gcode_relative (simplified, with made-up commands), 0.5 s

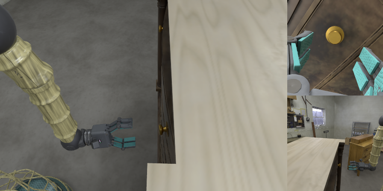R 541 -667 83, 50 -87 1, -35 -21 -91, 84. Camera 288 -892 772, 51 30 -81, 43 -90 -6

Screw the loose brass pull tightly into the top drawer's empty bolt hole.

G91 G1 X0.3 Y0.1 Z-0.1
